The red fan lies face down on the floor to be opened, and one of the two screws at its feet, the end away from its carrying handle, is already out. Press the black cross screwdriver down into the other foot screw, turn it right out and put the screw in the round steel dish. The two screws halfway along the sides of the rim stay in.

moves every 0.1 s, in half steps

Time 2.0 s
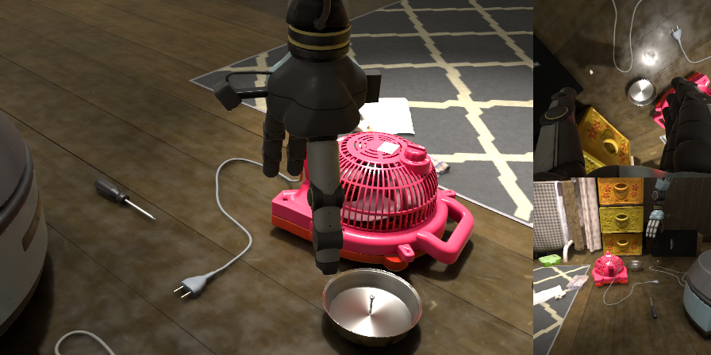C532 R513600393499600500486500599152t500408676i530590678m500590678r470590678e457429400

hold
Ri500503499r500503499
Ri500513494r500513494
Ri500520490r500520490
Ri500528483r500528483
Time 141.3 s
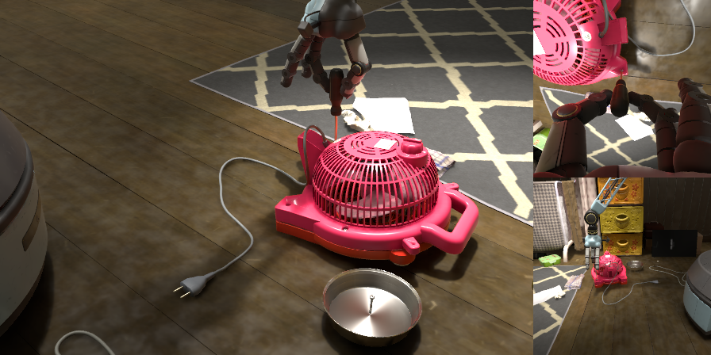C532 R534624529508600499421507562019t500474675i530600675m500517676r470594676e470471474

R499502498498456501500
hold
hold
hold
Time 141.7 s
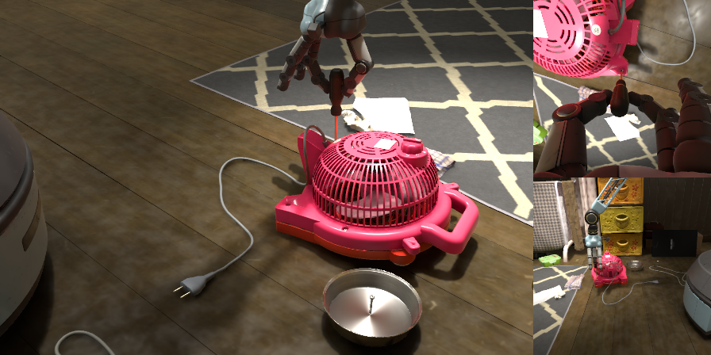C532 R534624529508600500414507550019t500474675i530600675m500517676r470594676e471472472

R499502498498468500500
R499502496498442501500
R499502496498456501500
R500502498500482500500
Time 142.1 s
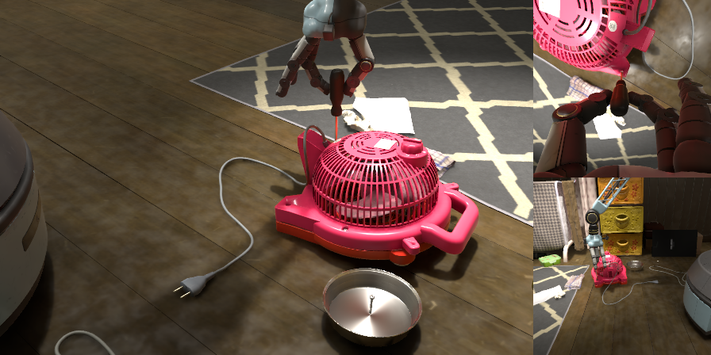C532 R534624528507600501403507525019t500474675i530600675m500517676r470594676e472473468

hold
R500502498500500500500
hold
R500502500500496500500
R500502498498470500500
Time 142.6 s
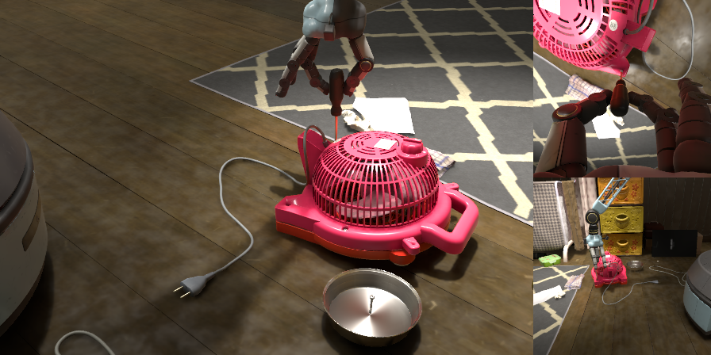C532 R534624528507600501403506523019t500474675i530600675m500517676r470594676e472474467

R501504496498446501500
R501504496498456501500
hold
hold
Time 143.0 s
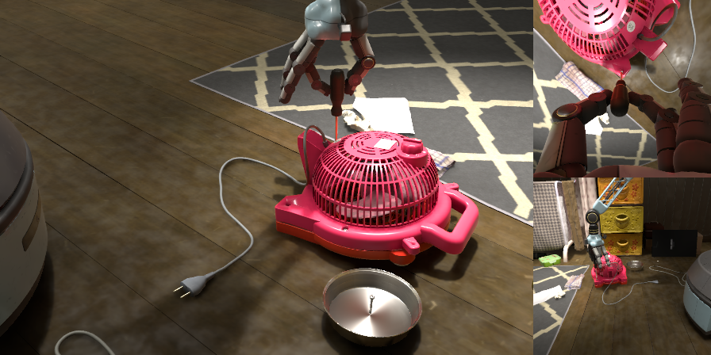C532 R534624528506600501400506497019t500474675i530600675m500517676r470594676e473475464

hold
R500504498498468501500
R501504496498442501500
R501504496498456501500
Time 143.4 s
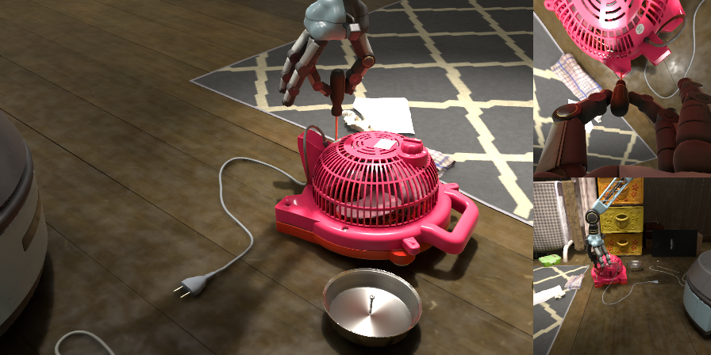C532 R534624528505600501403505477019t500474675i530600675m500517676r470594676e474477462

R500504498500482500500
hold
hold
R500504500498470501500
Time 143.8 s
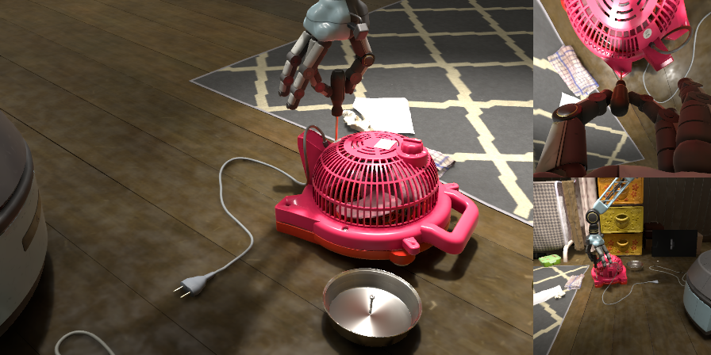C532 R534624527505600502405505469019t500474675i530600675m500517676r470594676e474477461

R500504498496444501500
R501504496498454501500
hold
hold
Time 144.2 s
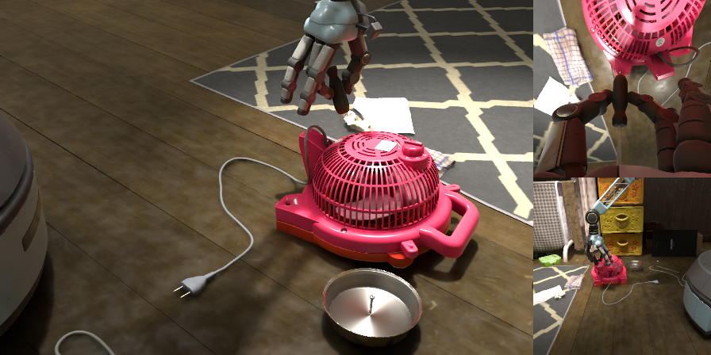C532 R534625527503600501417503444019t500474675i530600675m500517677r470594676e474480459

hold
hold
hold
hold
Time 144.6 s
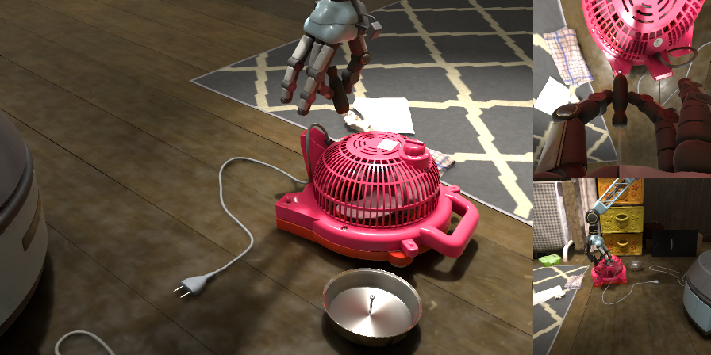C532 R534625527503600501417503444019t500474675i530600675m500517677r470594676e474480459

hold
hold
hold
hold
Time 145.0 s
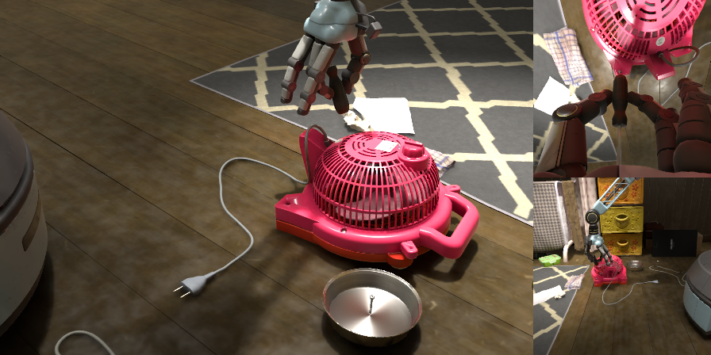C532 R534625527503600501417503444019t500474675i530600675m500517677r470594676e474480459

hold
hold
hold
R500490500500504502500
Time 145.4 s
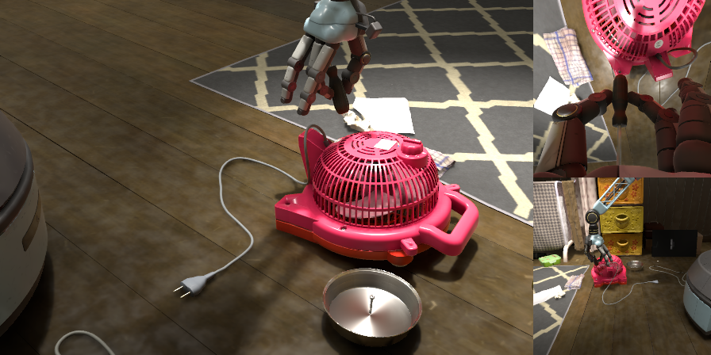C532 R534625527503600501417503444019t500474675i530600675m500517677r470594676e474480459

R500478502499510504500
R496460501501520506500e502480492
R487446501500530510500e501470488
R482438498499534512500
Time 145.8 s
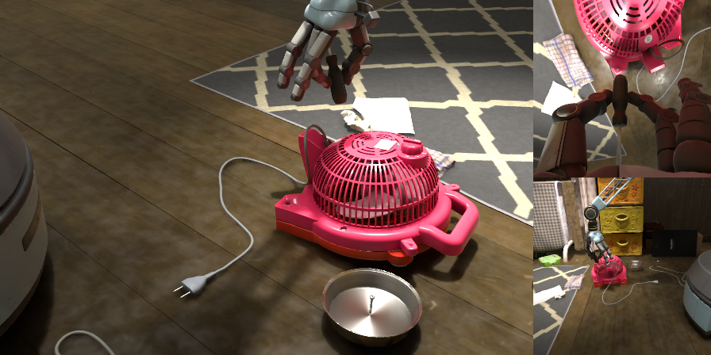C532 R533617527499600501410499456019t500474675i530600675m500517677r470594676e474476457

R476440498499536514500
R466450494497536514500
R454464495497536514500
R444480495497536514500
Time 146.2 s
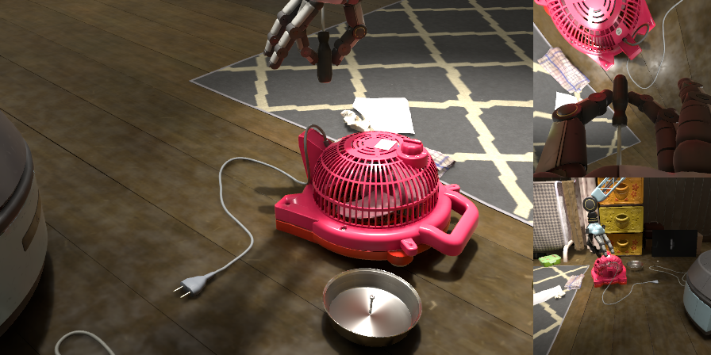C532 R526607527490600501402490481019t500474675i530600675m500517677r470594676e474467455

R438494493495536513500
R434498492495536513500
R432500494493536513500
R432500492493536513500
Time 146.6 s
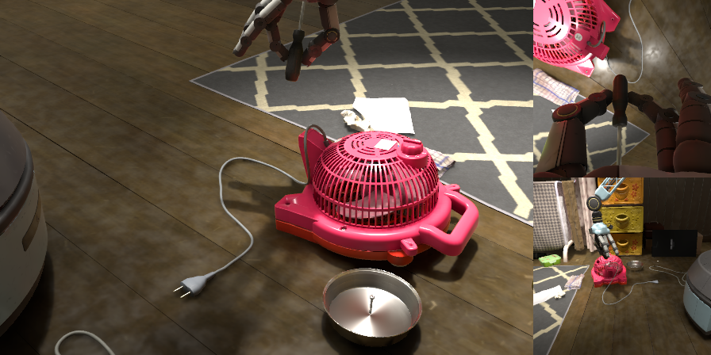C532 R512606525482598500402482508019t500474675i530600675m500517677r470594676e473460455

R430500493493536513500
R430500491493536513500
R432498494493536511500
R430500493493536511500
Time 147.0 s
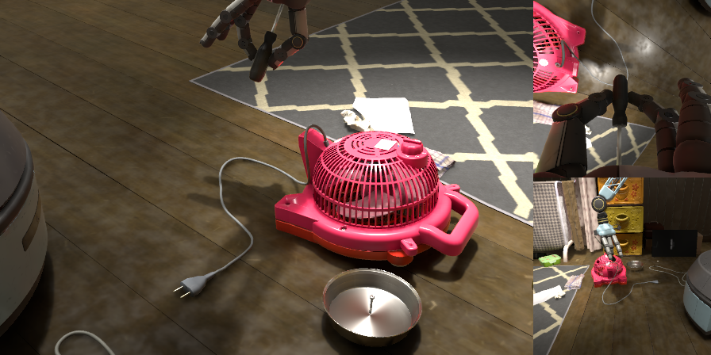C532 R497606523474597501409476535019t500474675i530600675m500517677r470594676e472455455

R430500491491536510500
R430500491491536510500
R430500493491536510500
R430498493491536510500
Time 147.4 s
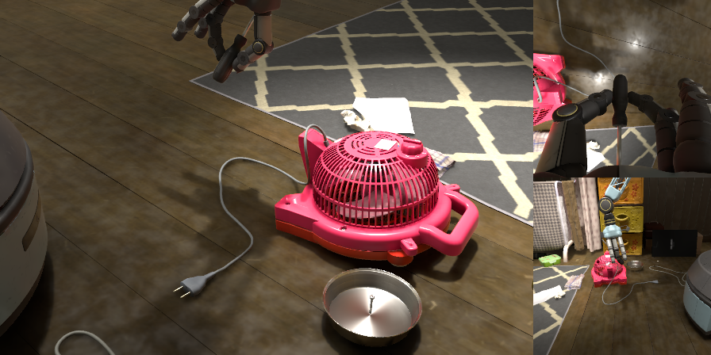C532 R482606522469595503424473559019t500474675i530600675m500517677r470594676e470449455

R428498493492536508500
R428500491490536508500
R428500491490536508500
R426500492490536508500
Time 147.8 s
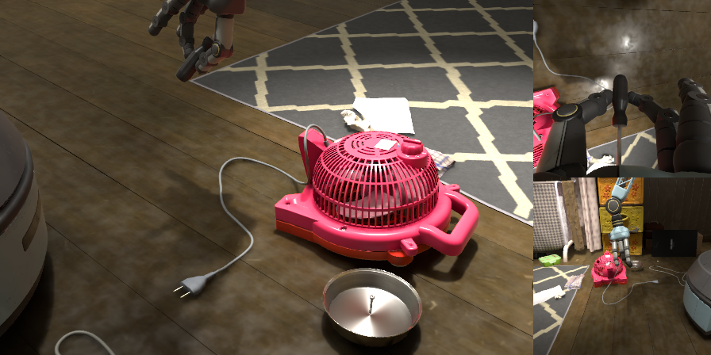C532 R467606520465593505444474579019t500474675i530600675m500517677r470594676e468444458

R426498490492538508500
R426498492492538506500
R428502491490536506500
R434508494490536506500
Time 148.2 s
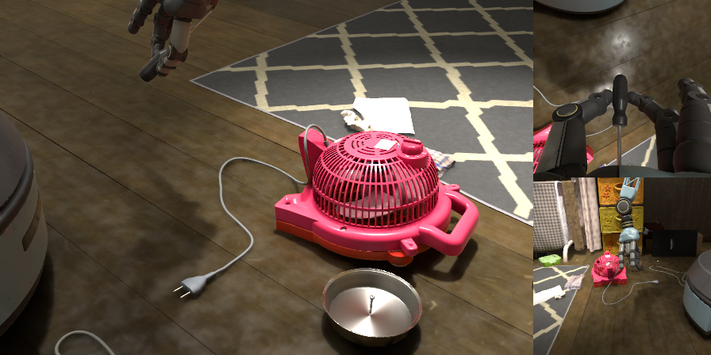C532 R453606518463592509466477591019t500474675i530600675m500517677r470594676e465439460

R440522494490536506500
R450542492492536506500
R458556494492536506500
R466566494493538504500
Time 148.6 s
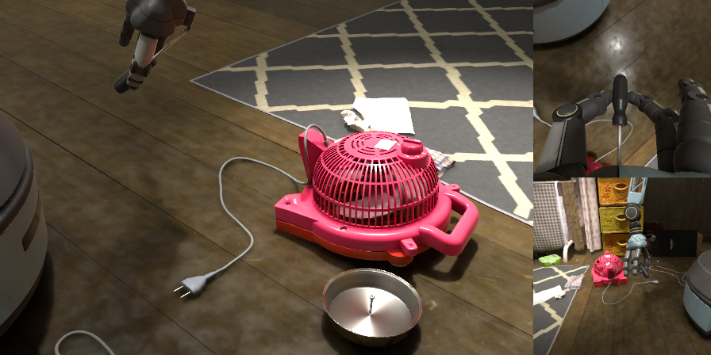C532 R440614517462592513496484599019t500474675i530600675m500517677r470594676e466443464

R468568496493538504500
R468570496493538504500
R468570494493538504500
R468572494493538504500
